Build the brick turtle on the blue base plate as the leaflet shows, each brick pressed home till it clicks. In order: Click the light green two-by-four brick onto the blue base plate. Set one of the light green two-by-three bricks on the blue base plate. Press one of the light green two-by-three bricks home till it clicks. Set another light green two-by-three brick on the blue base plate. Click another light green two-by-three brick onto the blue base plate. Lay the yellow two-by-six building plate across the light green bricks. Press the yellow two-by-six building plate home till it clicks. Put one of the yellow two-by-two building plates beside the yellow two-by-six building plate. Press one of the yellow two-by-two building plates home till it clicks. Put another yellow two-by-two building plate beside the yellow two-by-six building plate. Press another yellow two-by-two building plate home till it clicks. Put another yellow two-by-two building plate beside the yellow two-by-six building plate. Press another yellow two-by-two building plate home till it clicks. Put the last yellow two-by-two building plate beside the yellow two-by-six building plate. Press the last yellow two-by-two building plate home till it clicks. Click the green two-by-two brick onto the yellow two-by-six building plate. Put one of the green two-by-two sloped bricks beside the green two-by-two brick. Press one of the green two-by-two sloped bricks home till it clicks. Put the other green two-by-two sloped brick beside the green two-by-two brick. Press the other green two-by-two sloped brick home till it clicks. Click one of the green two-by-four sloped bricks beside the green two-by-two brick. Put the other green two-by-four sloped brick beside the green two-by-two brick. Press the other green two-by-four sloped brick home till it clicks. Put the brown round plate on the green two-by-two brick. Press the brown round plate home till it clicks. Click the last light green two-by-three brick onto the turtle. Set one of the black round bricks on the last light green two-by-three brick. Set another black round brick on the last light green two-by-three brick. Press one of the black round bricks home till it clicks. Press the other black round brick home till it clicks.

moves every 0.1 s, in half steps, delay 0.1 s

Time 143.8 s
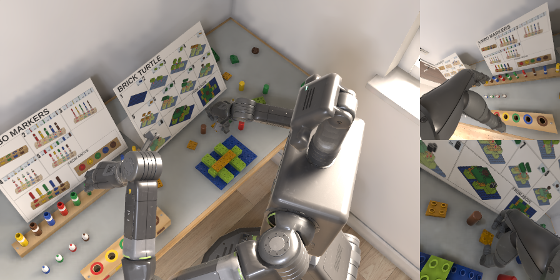C558 R518866490500600500435500576024t516520606i516574608m506543574r490541566l479539560e613820459 L444783386500600500595500468096t515512623i521394624m504394625r487393622l472396602e470775310

hold
hold
R500500500t500502500i500497500
Rt500504500i500495500
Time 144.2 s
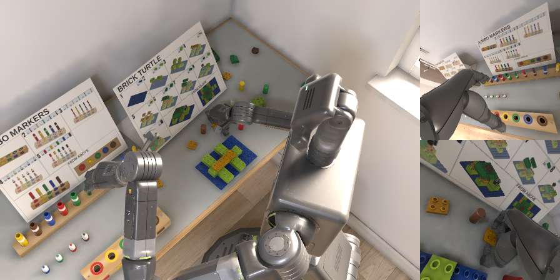C558 R518867490500600500435499576024t516520606i516574607m506543574r490541566l479539560e613820459 L444782386500600500595500468096t515512623i521394624m504394625r487393622l472396602e470775310

hold
Rt501504500i501496500
Ri501496501
Ri501496501
Rt500499500i500499500
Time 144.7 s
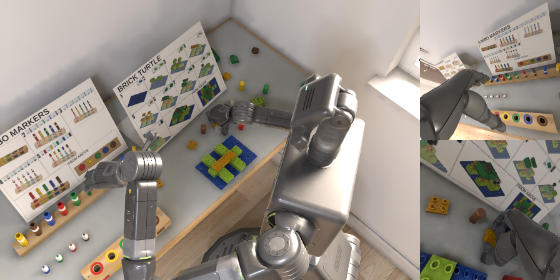C558 R518867490500600500435500576017t517524607i518567608m506543574r490541566l479539560e612820459 L444783386500600500595500468096t515512623i521394624m504394625r487393622l472396602e470775310

Rt500504498i501495497m500500498r500500498l500501498
Rt500509497i501491496m500500497r500500497l501500497
Rt500511497i501491496m500500497l501500497
Rt501512496i502489496m500500497r500500497l501501497
Ri502488496m500500497r500500497l501500498
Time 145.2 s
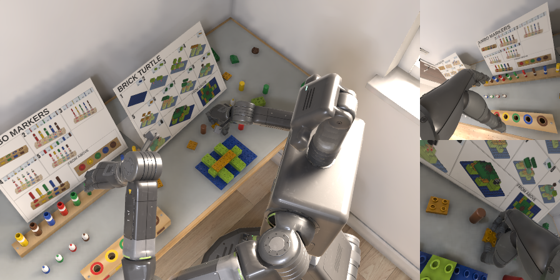C558 R518867490500600500435500576015t517525606i517567607m506544571r490540563l479539556e612820459 L444783386500600500595500468096t515512623i521394624m504394625r487393622l472396602e470775310

Rm500500497l500500498
Rm500500497r500500497l500500498
hold
Ri502488495m500500497r500501497l500501498
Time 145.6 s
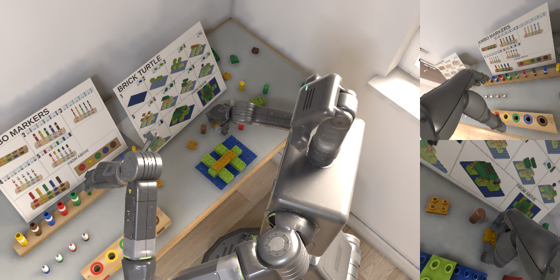C558 R518867490500600500435500576015t517525607i518567608m506544567r491540559l479540554e612820459 L444783386500600500595500468096t515512623i521394624m504394625r487393622l472396602e470775310

R500492500
R500476500m500500497r499501498l500501498
R501458494500490500500
R501444480500472500500
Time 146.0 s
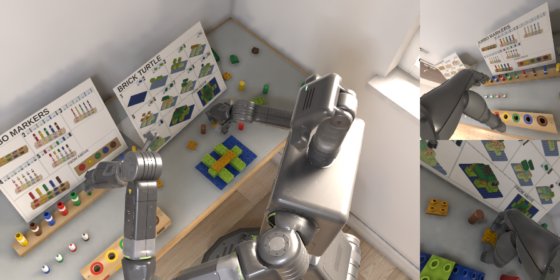C558 R518863490500600500433500575015t517525607i518567608m506544564r490541557l479541552e613819461 L444783386500600500595500468096t515512623i521394624m504394625r487393622l472396602e470775310

R504442459500450500500m500501499r500501499l500501499
R506444438500434500500e541438576
R508454421498426499500e536430581
R509464412498422499500
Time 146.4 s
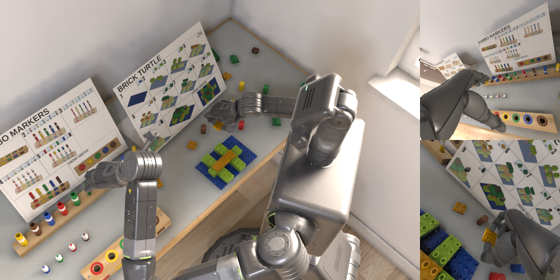C558 R519853479500600501409500541016t517525607i518567608m506545563r490542556l478542551e620809474 L444782386500600500595500468096t515512623i521394624m504394625r487393622l472396602e470775310

R508476404497420501500
R509488403497420501500
R508496400497420501500
R507504402498420499500
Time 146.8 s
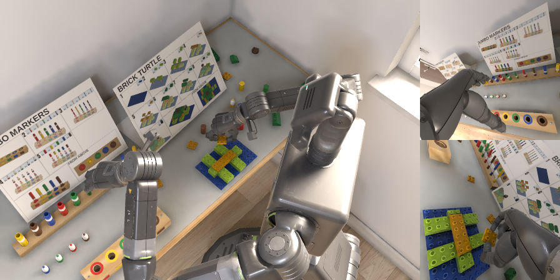C558 R521850459500600500401500487016t517525607i518567608m506545563r490542556l478542551e619797488 L444783386500600500595500468096t515512623i521394624m504394625r487393622l472396602e470775310

R507512406500422500500
R508520413499428502500
R507526424497434501500
R504528441497446501500
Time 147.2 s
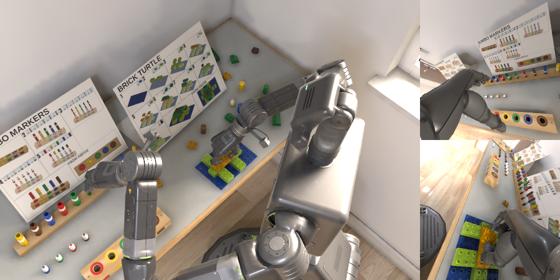C558 R523853442500600500419500441016t517525607i518567608m506545563r490542556l478542551e609796494 L444783386500600500595500468096t515512623i521394624m504394625r487393622l472396602e470775310

R502522462498464499500
R500510482
R499502493500496500500
hold
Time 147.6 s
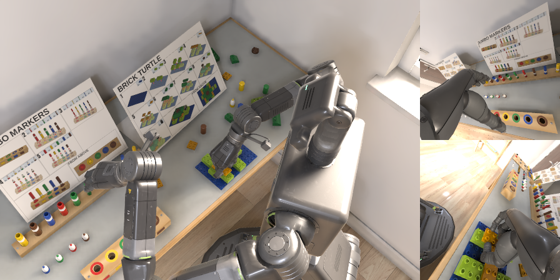C558 R523856437500600500430500429016t517525607i518567608m506545563r490542556l478542551e605798495 L444783386500600500595500468096t515512623i521394624m504394625r487393622l472396602e470775310

hold
R499506502498500499500
R499514502496498498500
R499514502
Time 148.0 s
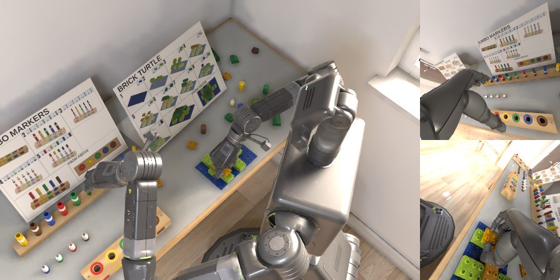C558 R523857437501600499430500429016t517525607i518567608m506545563r490542556l478542551e605798495 L444783386500600500595500468096t515512623i521394624m504394625r487393622l472396602e470775310

R499510502
R499506502
R498506499
R496504498500498500500
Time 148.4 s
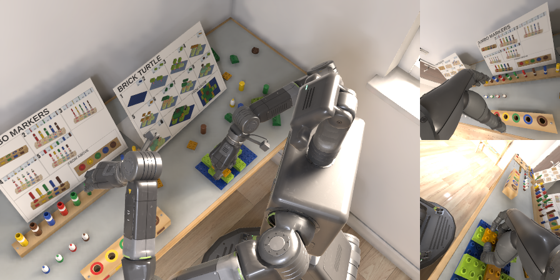C558 R523860438501600498430499428016t517525607i518567608m506545563r490542556l478542551e604798494 L444783386500600500595500468096t515512623i521394624m504394625r487393622l472396602e470775310

R496500498500496500500
R500500500500502500500
R501500503500508500500
R503500504500502500500
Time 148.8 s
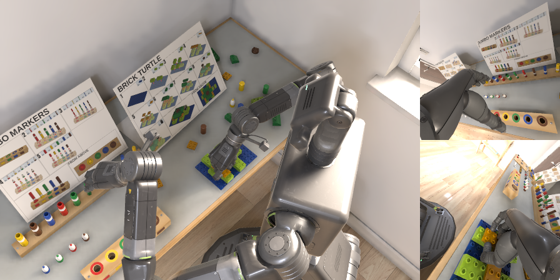C558 R523860438501600498430499429016t518525607i518567608m506545563r490542556l478542551e604799494 L444783386500600500595500468096t515512623i521394624m504394625r487393622l472396602e470775310

R504500502500492500500
R503500499500494500500
R499502497500502500500
R499508497
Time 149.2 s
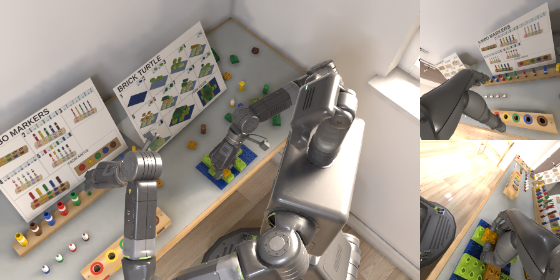C558 R523860438501600498431499427016t518525607i518567608m506545563r490542556l478542551e604798495 L444783386500600500595500468096t515512623i521394624m504394625r487393622l472396602e470775310

R499514497
R499514497
hold
R499502497
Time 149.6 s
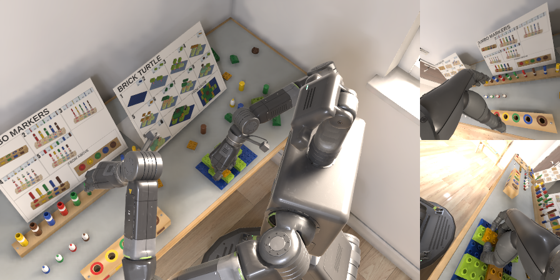C558 R523861438501600498431499428016t518525606i518567608m506545563r490542556l478542551e604799494 L444782386500600500595500468096t515512623i521394624m504394625r487393622l472396602e470775310

R501498498
hold
R499498497
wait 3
R500496500t500506498i501494497
Rt500500499i500499500
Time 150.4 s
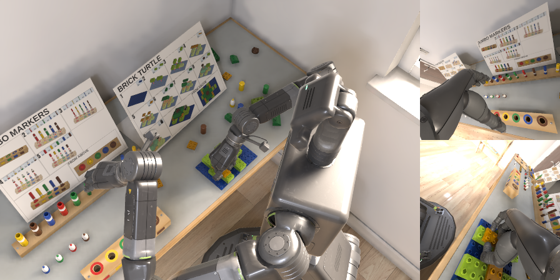C558 R523861438501600498431499428016t518525607i518567608m506545563r490542556l478542551e604799494 L444783386500600500595500468096t515512623i521394624m504394625r487393622l472396602e470775310

Rt500499500i500501500
R501496498t500498500i500502500
R501492498t500497500i500503500
R500486500t500496500i500503500
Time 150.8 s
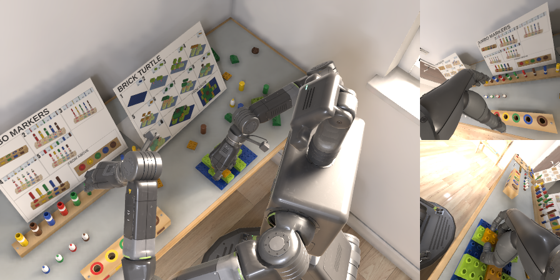C558 R523860438501600498431499428018t518524607i518569608m506545563r490542556l478542551e604798495 L444783386500600500595500468096t515512623i521394624m504394625r487393622l472396602e470775310

R500478500t499497500i499504500m500499504r500500503l500499503
R500474500m500500506r500499504
Rm500500507r500497505l501498506
Rm500500506r500499505l500499503
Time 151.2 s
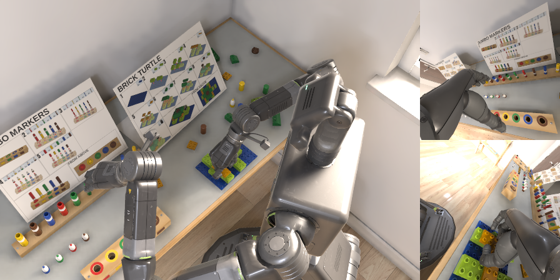C558 R523856438501600498431499428023t517520607i517573608m506544567r490541559l478541553e604797496 L444783386500600500595500468096t515512623i521394624m504394625r487393622l472396602e470775310

R499498497m500499505r500499504l500500503
Rr500501503l500500502
Rm500500502r500500502
Rt500506500i500494500r500500502l501499503
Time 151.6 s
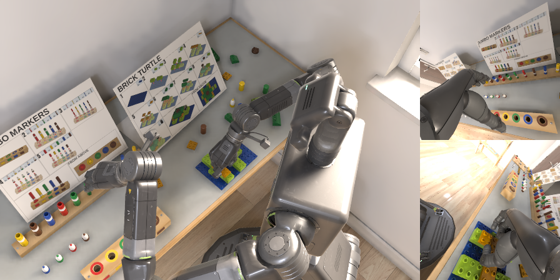C558 R523856438501600498431499428023t517520607i517573608m506543573r490540564l478540557e604797496 L444783386500600500595500468096t515512623i521394624m504394625r487393622l472396602e470775310

R502500501t501512500i501489500l501499502
R502502501t501512500i501488500
Ri501495500
R500502500t500504500i501495500
